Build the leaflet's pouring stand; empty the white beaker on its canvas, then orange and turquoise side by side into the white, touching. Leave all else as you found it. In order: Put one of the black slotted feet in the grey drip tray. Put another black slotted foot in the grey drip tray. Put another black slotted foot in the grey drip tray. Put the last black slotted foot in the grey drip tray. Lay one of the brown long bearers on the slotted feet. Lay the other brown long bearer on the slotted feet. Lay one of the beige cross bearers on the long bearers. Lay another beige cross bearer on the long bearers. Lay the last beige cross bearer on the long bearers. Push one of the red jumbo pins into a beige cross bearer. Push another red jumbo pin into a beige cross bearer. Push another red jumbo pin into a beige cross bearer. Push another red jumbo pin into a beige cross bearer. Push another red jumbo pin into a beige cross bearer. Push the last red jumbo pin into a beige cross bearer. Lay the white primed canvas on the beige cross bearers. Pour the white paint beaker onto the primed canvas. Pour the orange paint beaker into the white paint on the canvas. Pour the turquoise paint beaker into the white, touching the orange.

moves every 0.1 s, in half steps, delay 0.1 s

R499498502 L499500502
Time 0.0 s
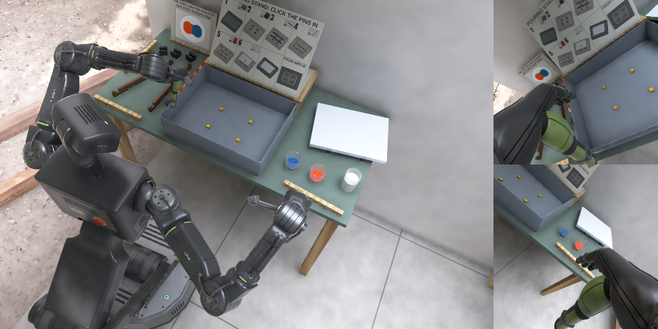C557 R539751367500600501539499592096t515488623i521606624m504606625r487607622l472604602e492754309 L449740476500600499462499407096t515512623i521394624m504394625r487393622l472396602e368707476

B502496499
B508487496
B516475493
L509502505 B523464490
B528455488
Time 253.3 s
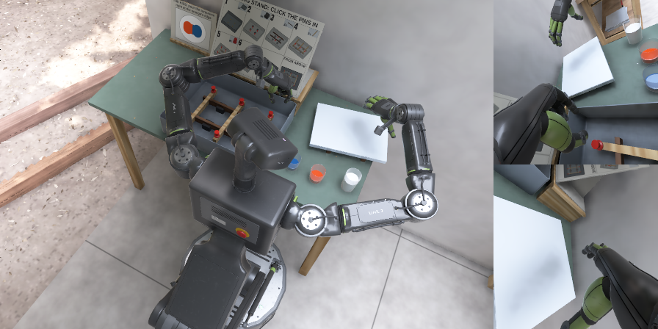C557 R634763473529594521450496587096t515466609i521626610m504627611r487628608l470622587e634738371 L539763493505600498400505495019t515477624i515429625m507457574r490460566l479461559e442739490

Lt512494500i500496501m499500502r500500501
Lt538476493i500471498m498492529r499501513l500501504
Lt550457479i506442484m496452551r496477546l497495525
Lt537443463i510440474m496407534r493427549l489465544
Lt503441456i508463479m500406500r493397513l485426527
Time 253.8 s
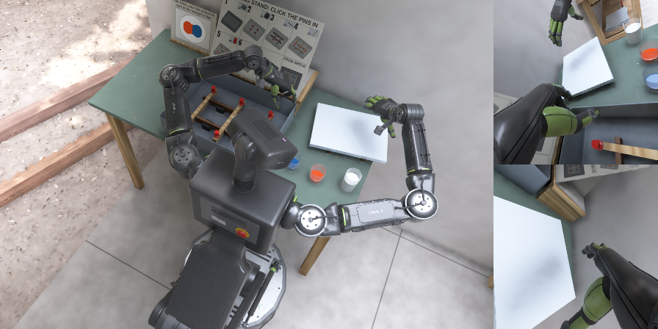C557 R634763473529594521450496587096t515466609i521626610m504627611r487628608l470622587e634738371 L539763493505600498400505495033t572425596i523367607m502387626r485413622l477441599e442740490

Lt487460469i506487489m502443480r496426489l484427501
Lt487482486i503493493m502481487r500471484l489458485
Lt493495497m501491491r500491491l497487490
Lt497499500r500493493l498494494
Rt513509506i501502499m500501500
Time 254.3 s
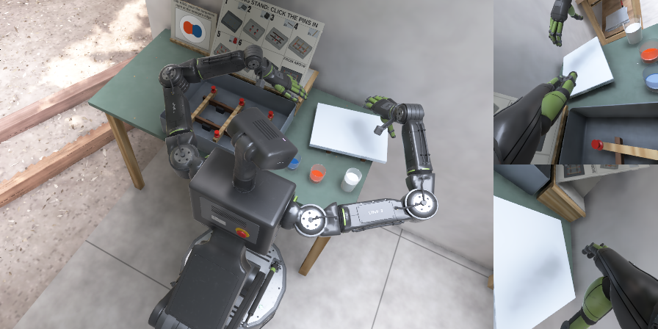C557 R634763473529594521450496587096t515466609i521626610m504627611r487628608l470622587e634738371 L539763493505600498400505495029t556397574i527357597m504348603r483357600l461381589e442740490

Rt545537509i502507496m500508500r500503499l499501499 Ll499497497
Rt563569496i504512492m500515498r498509496l497501499 Ll500498498
Rt550593474i504513489m500518494r497511495l493501498
Rt507596460i503509491m500514493r496513492l491502496 Ll500499499
Rt479569467i502505495r497508494
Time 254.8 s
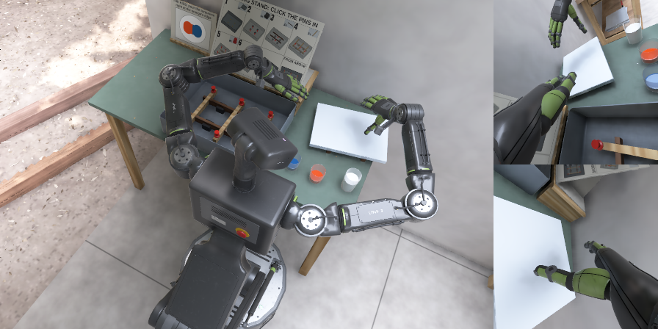C557 R634763473529594521450496587063t587567590i526641599m504648606r484641601l464622587e634738371 L539763493505600498400505495030t556397574i527357597m504347602r483355597l460377585e442740490

Rt470536484l496502497
Rt482513496m500502499r499502497l498502497
Rt491505499r500502497l499501498
R498496499499504502500t496502500m500502499 L498494499499496502500
R498496499496510502500m500501499r500502497 L498488499498490503500
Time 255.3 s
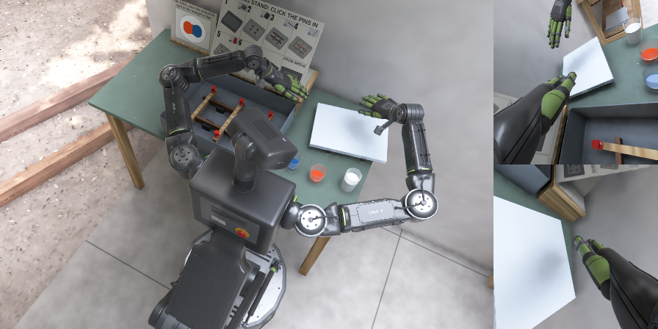C557 R634763473528594520451496587030t557604574i527643597m504653603r483643600l461622587e634738372 L539762493504600498400504494030t556397574i527357597m504347602r483355597l460377585e443739490

R499494502494516503500 L501480498497482505500
R499492502491522504500t501500500r499503497 L501474498495476504500
R499490502489528507500 L504470498493472508500
R496490502486532508500r500503496 L506470497492468509500
R499490502486534508500t499500500 L512472495490464508500
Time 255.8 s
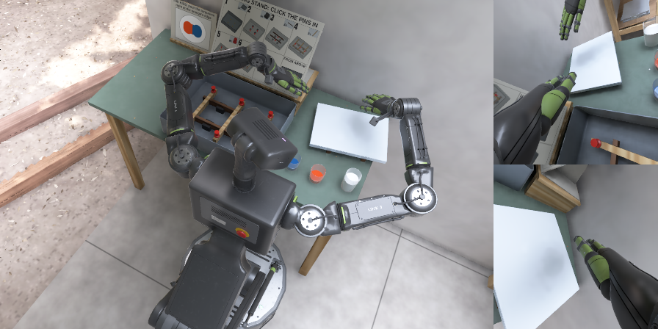C557 R634761473526597505472502596030t557603574i527643597m504653602r482645598l461621587e632734376 L540756493499600493404497472030t556397574i527357597m504347602r483355597l460377585e447732489

R499490502486534508500r500500499 L514474496491464507500
R499490502486534508500t499500500r500499501 L516478493490464506500
R499490502486534508500 L518480492490464506500
R501490503488532509500e486476529 L520484493489466507500e534466490
R502492504488532509500 L523486493490466506500
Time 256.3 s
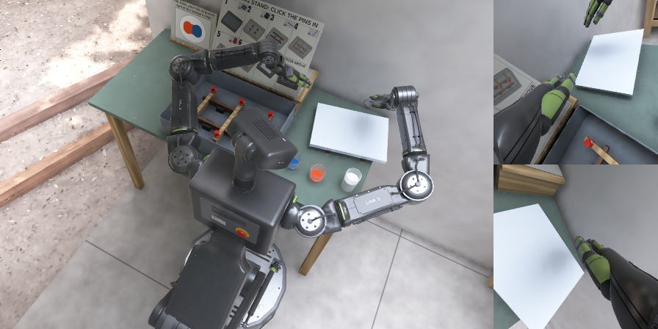C557 R634760473516598486502514599030t555604574i527643597m504653602r482645598l461621587e629729383 L545751491497598482419487443030t556397574i527357597m504347602r483355597l460377585e455724487

R502492504489534510500 L526488492488464505500
R501494503488534512500 L526490492488464505500
R501492503490534513500 L527492490488466505500
R502494504490532513500 L529494489487466502500
R502494504490532513500 L530496488487464502500
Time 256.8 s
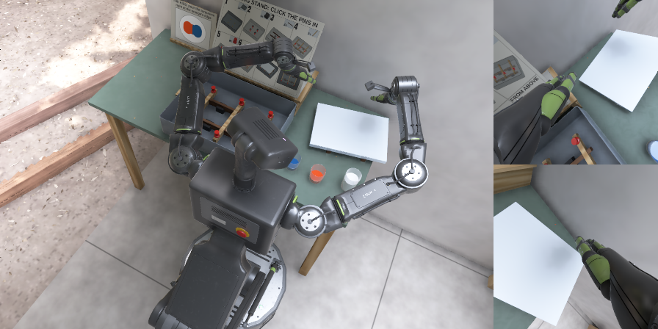C557 R635758474496596473532526591030t555604574i527643597m504653602r482645598l461622587e626726391 L554749488501595469445474420030t556397574i527357597m504347602r483355597l460377585e466719484

R502496504492534514500 L533498487487464502500
R502494504494534515500 L533498487487466502500
R505496503494534515500 L532500489487466502500
R503496502494532515500e485494521 L532500489487466502500e543488481
R502496504494532515500 L532500489487466502500
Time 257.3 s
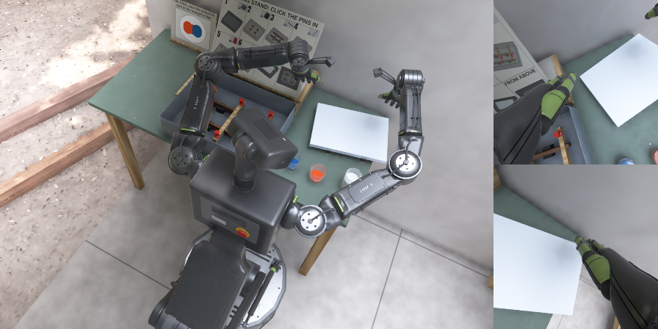C557 R636758474475593472552537577030t555604574i527643597m504653602r482645598l461622587e622725397 L563749486510591460471464411030t556397574i527357597m504347602r483355597l460377585e477716480

R502494504496534514500 L531498490487464502500
R504498505498534515500 L530498492487464499500
R505500503497532517500 L532498493487466499500
R505500503497532517500 L531500495487466499500
R503498502498534515500 L530500497487464499500
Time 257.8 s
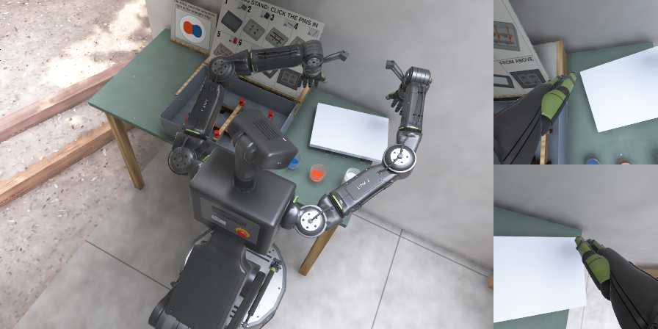C557 R637758476454586480567548557030t555604574i527643597m504653602r482645598l460622587e620726402 L573749484523586454501452412030t556397574i527357597m504347602r483355597l460377585e488715476

R503498502498534515500 L529498498488464497500
R503498502499532518500 L531498499489466496500
R503498502499532518500l499502497 L530500501489466496500
R503498502497532517500 L530500504489464496500
R501498503497534517500 L530500508490464494500e533502480
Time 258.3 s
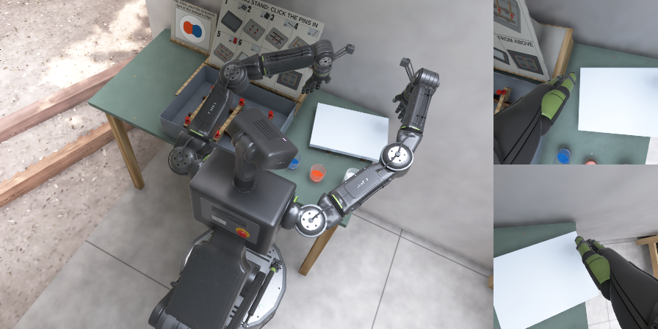C557 R638757478435576498572562531030t555604574i527643597m504653602r482645598l460622587e619727404 L584749484543579456530441425030t556397574i527357597m504347602r483355597l460377585e498717472

R502500501498534515500 L528500512491464492500
R503500499498534515500 L526498511491466492500
R503500499499532518500 L524502510489466491500
R502500501499532518500 L523506511490464489500
R501498503498528515500 L519508511492464490500
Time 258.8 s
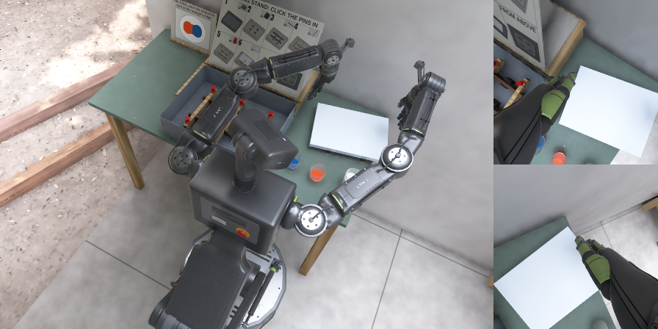C557 R639758479427566517568572511030t555604574i527643597m504653602r482645598l460622587e620730404 L591750488560572465546433442030t556397574i527357597m504347602r483355597l460377585e504719469

R499498502498524511500e501498498 L517512507492464490500
R498498499498518508500 L513516505493464489500
R499498497499512506500 L510520503493466489500
R497498498501506503500 L503520502494470490500
L500522500496474491500
